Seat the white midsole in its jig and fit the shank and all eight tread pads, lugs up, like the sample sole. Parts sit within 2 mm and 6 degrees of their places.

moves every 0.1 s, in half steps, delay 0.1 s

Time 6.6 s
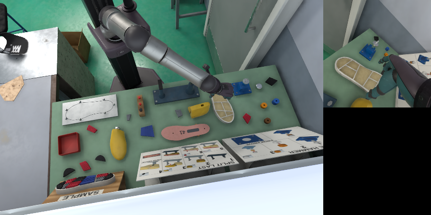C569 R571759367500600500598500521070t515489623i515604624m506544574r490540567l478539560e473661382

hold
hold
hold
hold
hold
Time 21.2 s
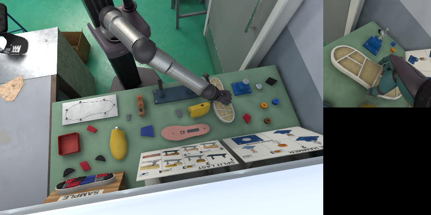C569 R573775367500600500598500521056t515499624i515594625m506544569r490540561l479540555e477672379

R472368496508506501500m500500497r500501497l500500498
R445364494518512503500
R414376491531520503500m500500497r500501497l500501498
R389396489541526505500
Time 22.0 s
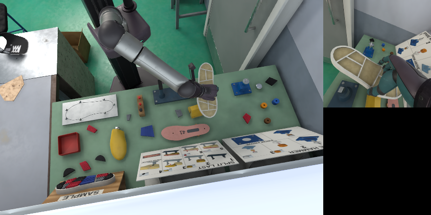C569 R542742364502593537600500495056t515498624i515594625m506544563r490541557l478541551e445649378

R331476488545538493500
R331476490534538494500
R332480493521538495500
R333488495511538498500e377456561
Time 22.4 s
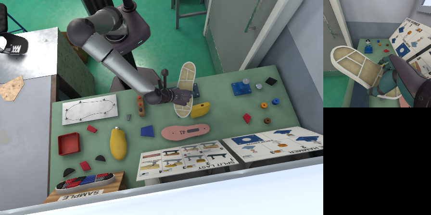C569 R513738362516583554596499472056t515498624i515594625m506545562r490542556l478542550e420644380

R333502495504538500500e387460569
R333512495502538501500
R334520498502538501500
R334524498502538501500
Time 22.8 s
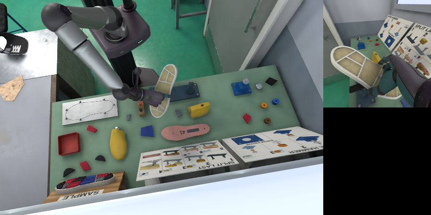C569 R485739361529581550587499451056t515498624i515594625m506545562r490542556l478542550e400639392

R336528499500538500500
R338534499500538500500
R341540498500538500500
R341544498500538500500
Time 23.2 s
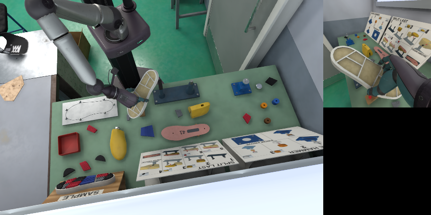C569 R454746359542581541571499430056t515498624i515594625m506545562r490542556l478542550e385639404

R342546499499536502500
R342546499497536507500
R344544500489536517500
R346542500483538530500
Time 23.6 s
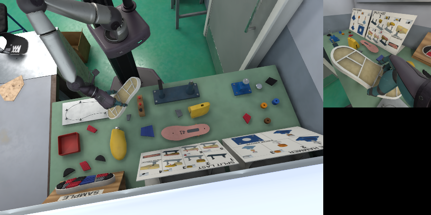C569 R430753358546584531556499417056t515499624i515594625m506545562r490542556l478542550e373642414

R349542504479538539500e484486567
R352544502479538545500e498482551
R353546501479538550500e499486536
R363546500484534549500e488500532
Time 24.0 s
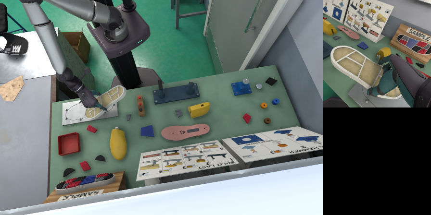C569 R404761357529595510536499407056t515499624i515594625m506545562r490542556l478542550e371640424

R399536503490526539500e481510527
R437524504495516526500e479514522
R463514501496510516500e481514516
R475512499497506514500e478518519
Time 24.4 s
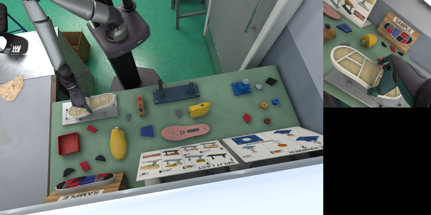C569 R389767357512599503524500403056t515498624i515594625m506545562r490542556l478542550e368641428

R477510498498506512500e474522524
R477510500496506511500e476522523
R475508499496508511500e484514513
R480514501e500504489
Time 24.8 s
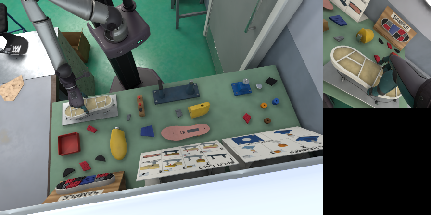C569 R384769356505600500520499402056t515498624i515594625m506545562r490542556l478542550e364645431

R485520501499504508500e517492461
R485520501499504508500e528486448
R487512500e525488460
hold
